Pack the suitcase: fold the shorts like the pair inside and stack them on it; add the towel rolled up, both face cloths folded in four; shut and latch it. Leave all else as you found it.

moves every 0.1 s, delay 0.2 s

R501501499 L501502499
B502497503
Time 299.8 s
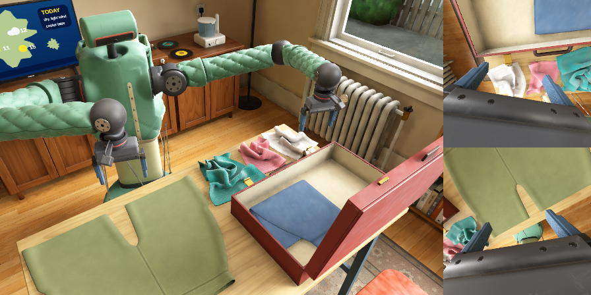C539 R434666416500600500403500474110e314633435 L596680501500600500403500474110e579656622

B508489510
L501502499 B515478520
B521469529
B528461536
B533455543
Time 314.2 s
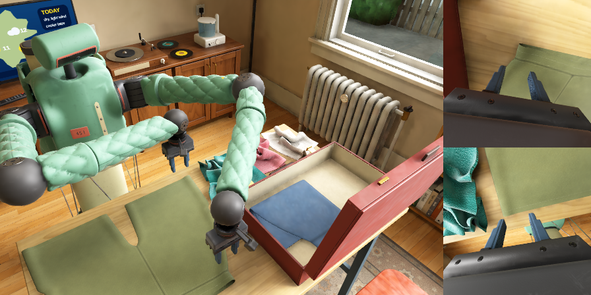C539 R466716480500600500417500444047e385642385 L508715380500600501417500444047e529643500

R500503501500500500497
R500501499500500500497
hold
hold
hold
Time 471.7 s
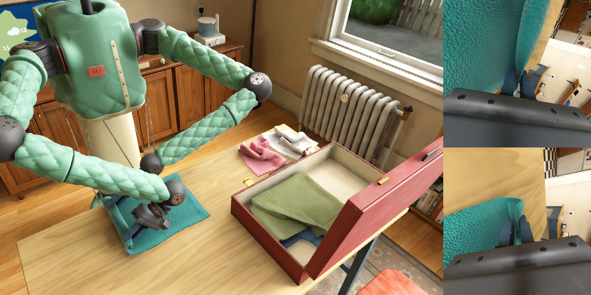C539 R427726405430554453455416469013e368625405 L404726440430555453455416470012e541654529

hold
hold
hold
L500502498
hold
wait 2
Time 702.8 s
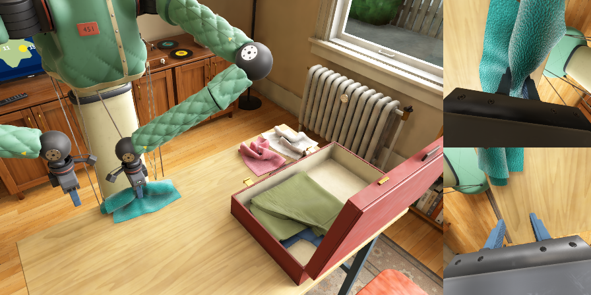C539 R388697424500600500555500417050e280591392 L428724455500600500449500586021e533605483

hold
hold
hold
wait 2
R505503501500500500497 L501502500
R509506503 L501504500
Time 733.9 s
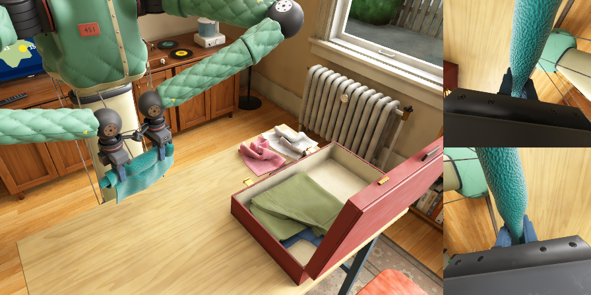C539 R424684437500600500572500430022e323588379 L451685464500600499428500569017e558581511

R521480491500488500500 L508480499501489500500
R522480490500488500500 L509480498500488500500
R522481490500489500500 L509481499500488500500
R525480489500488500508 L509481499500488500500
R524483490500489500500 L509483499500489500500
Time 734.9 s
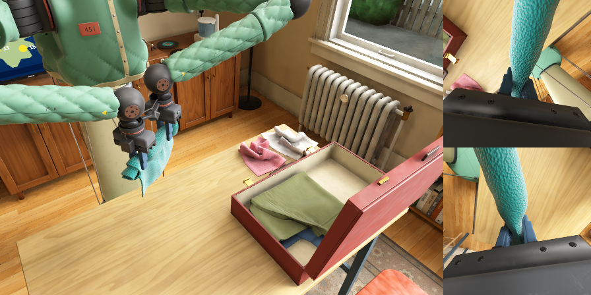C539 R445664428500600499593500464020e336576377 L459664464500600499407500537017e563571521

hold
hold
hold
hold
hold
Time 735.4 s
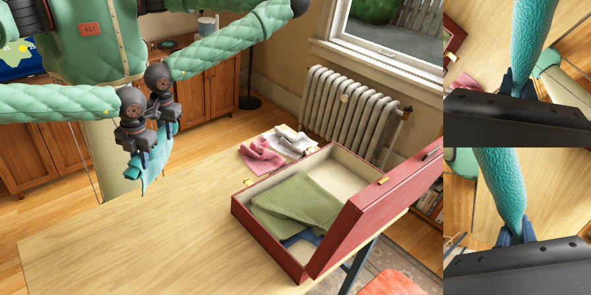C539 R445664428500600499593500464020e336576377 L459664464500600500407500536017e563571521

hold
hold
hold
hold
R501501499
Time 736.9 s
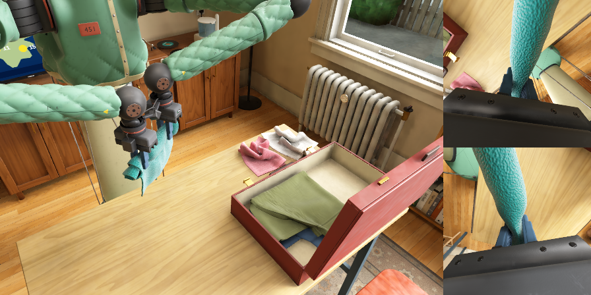C539 R445664428500600499593500464020e338576378 L459664464500600500407500536017e565571522

B500535500
B500544500
B500549500
B500553500
B500557500
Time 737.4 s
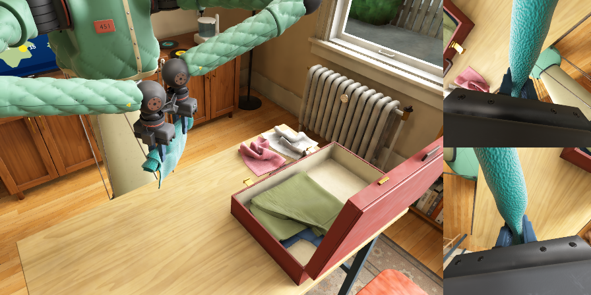C539 R461664439500600499593500464020e356576390 L475664475500600499407500536017e582571534

B501559500
B501557500
B500556500
B500554500
L500501499 B500550501
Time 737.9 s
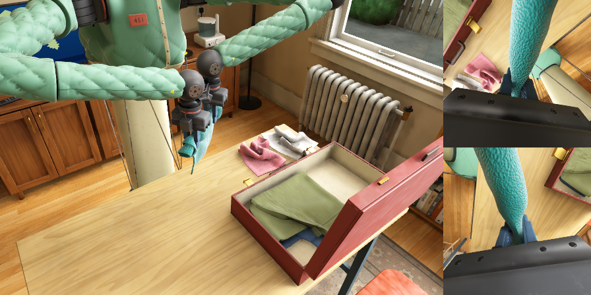C539 R487664455500600499593500463020e381576407 L501664492500600499407500537017e608571550

B500543501
B500536500
B500529500
B500519500
B500511500
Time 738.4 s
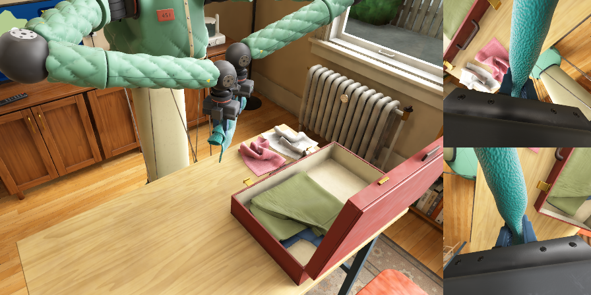C539 R507664469499600499593500464020e399576419 L521664505500600499407500536017e626571562

B500504503
B500500514
B500499529
R503501501500499500490 B500499542
B500499554
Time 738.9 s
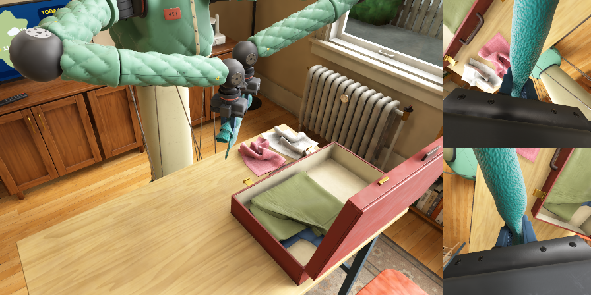C539 R513664473500600500594500466020e410576419 L526664509500600500406500534017e630571573

R504502501500500501500 B500500564
R502502500500500501504 B500500569
R501501500 B500500480
L500501499
hold
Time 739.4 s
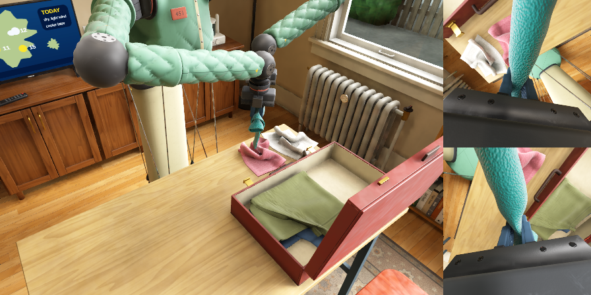C539 R541664491499600499599501487015e440576414 L546664529500600499401500513017e633571601

R490502496501500498500
hold
hold
hold
hold
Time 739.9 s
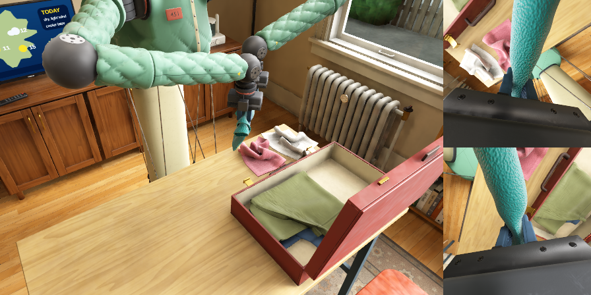C539 R525663481501600500597499477020e427577416 L534664518501600500403501523017e632571591

hold
R496501497500500500500
R498501499 L498500499
R500501500
hold
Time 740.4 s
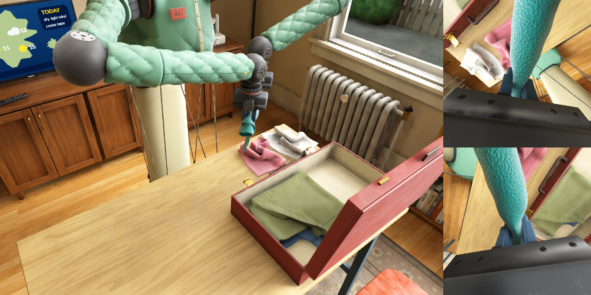C539 R528664481500600500597500478020e428576416 L537664519500600500403500523017e632571590

hold
hold
hold
hold
hold
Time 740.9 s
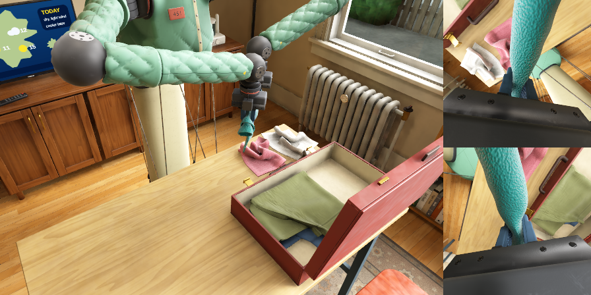C539 R528664482500600500597500478020e428577416 L537664519500600499403500523017e632571591

hold
hold
hold
hold
L501502499
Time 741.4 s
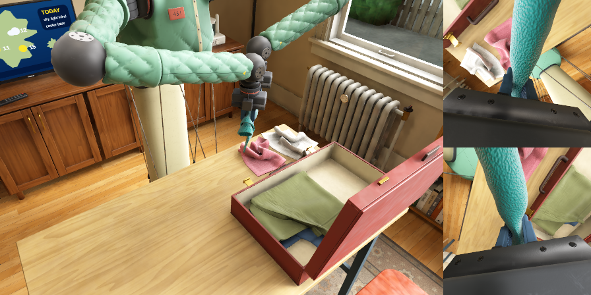C539 R528664481500600500597500478020e428577416 L537664519500600499403500523017e632571591

hold
hold
hold
hold
hold
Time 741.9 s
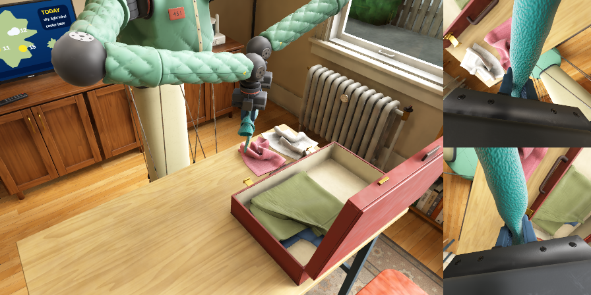C539 R528664481500600500597500478020e428577416 L537664519500600499403500523017e632571590

hold
hold
hold
hold
hold
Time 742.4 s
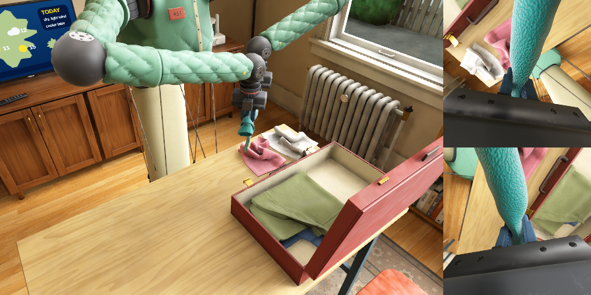C539 R528664481500600500597500478020e428577416 L537664519500600499403500523017e632571591

hold
hold
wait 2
R501502499500500500497
hold
hold
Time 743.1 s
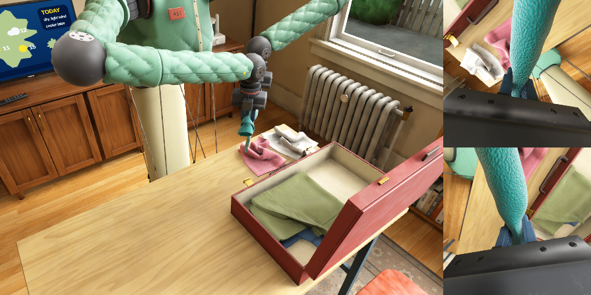C539 R528664481500600500597500478020e428577416 L537664519500600499403500523017e632571591

R501501500500500500497
hold
hold
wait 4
R502501498
hold
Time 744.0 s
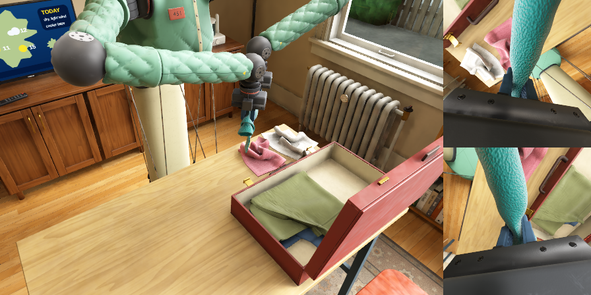C539 R528664482500600499597500478017e428577416 L537664519500600499403500523017e632571591

R501502499
hold
hold
hold
hold
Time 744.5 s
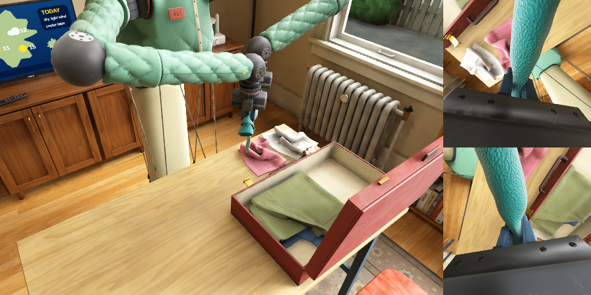C539 R528664481500600499597500478017e428577416 L537664519500600499403500523017e632571591

hold
B500500506
B500500519
B500500535
B500500549
B500500559
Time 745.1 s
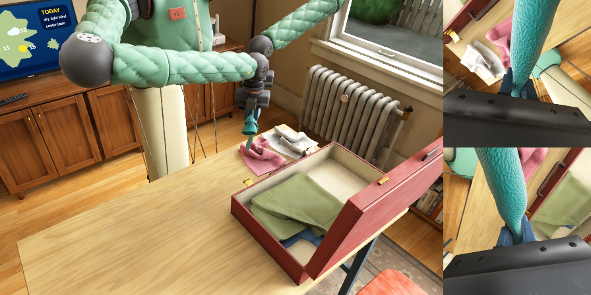C539 R535664486500600500599500483017e439577415 L541664524500600500401500517017e633571601

B500500564
B500500563
B500500556
B500500543
B500500527
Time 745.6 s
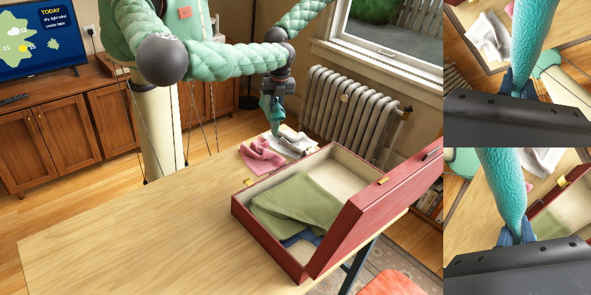C539 R559664509500600499600500505017e481577418 L557664548500600499400500495017e629571642

hold
hold
hold
hold
hold
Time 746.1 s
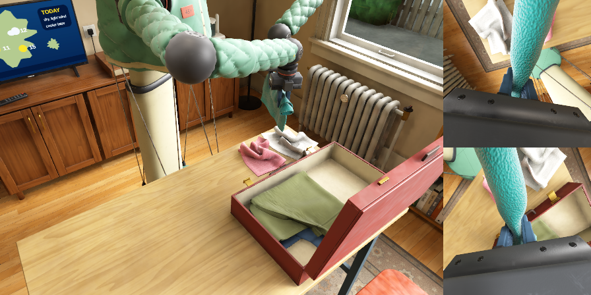C539 R563664514500600500599500510017e490577420 L560664553500600499400500490017e627571651

hold
B500500500
hold
hold
hold
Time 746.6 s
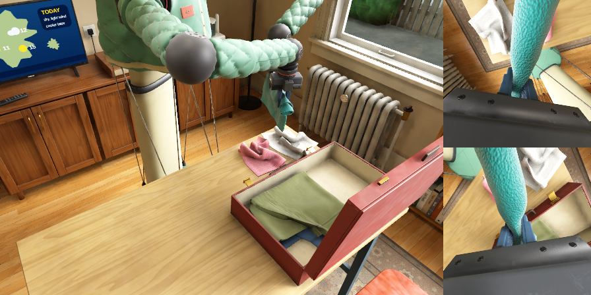C539 R564664514500600500599500510017e490577420 L560664553500600499400500490017e627571651

hold
hold
R501505500e498501499 L501505500e500501500
R501513500e498508499 L501513500e500508500
R502521500e498516499 L502521500e500516500
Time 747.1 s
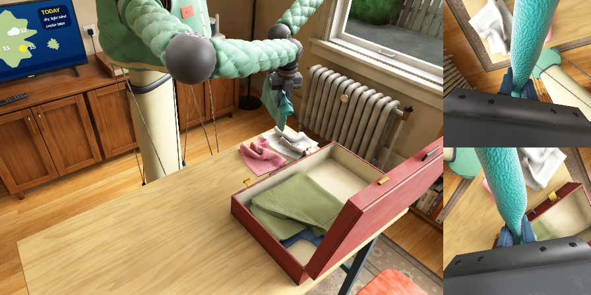C539 R563665514500600500599500510017e490577420 L560665553500600499400500490017e627571651

R502525499e498519499 L502525500e500520500
R502523499e498517499 L502523499e500518499
R501519500e498514499 L501519499e500515500
R501518500e498515499 L501519500e499515500
R500522500e498519499 L500523501e500519501
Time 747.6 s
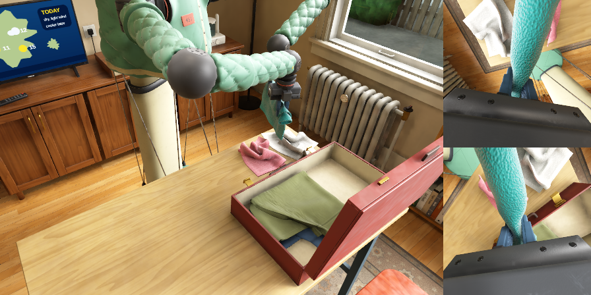C539 R564676514500600500599500510017e490588420 L560676552500600500400500490017e627582651

R501522500e498518499 L501522500e500519500
R502518500e498513499 L501517499e500514500
R502516500e498513499 L501515500e499513501
R501511500e497510499 L501511500e500509502
hold
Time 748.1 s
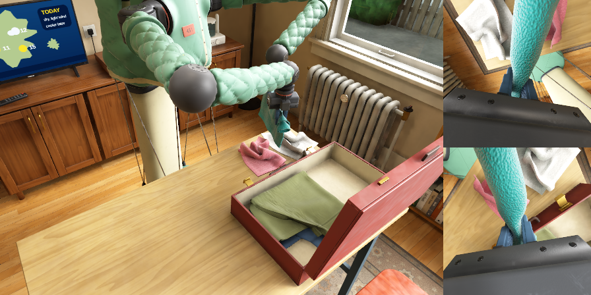C539 R564686514500600500599500510017e490598420 L560686553500600500400500490017e627592651

hold
hold
hold
hold
hold
